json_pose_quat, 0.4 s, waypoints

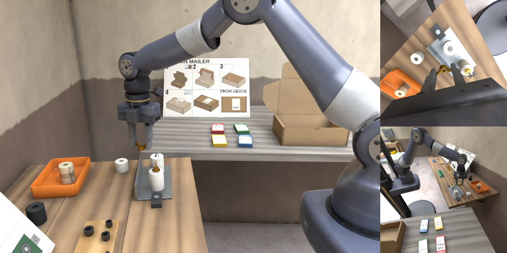R 530 -331 917, 1 1 -100, -90 43 0, 37. Base. Camera 482 437 1253, -11 -93 -35, -99 13 -1
{"arm": {"position": [0.530, -0.331, 0.917], "rotation": [0.006, -0.534, 0.846, 0.001], "gripper": 0.037}, "base": [0.000, 0.000, 0.000]}

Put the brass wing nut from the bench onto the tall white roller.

{"arm": {"position": [0.502, -0.344, 0.915], "rotation": [0.004, -0.793, 0.609, -0.003], "gripper": 0.000}}
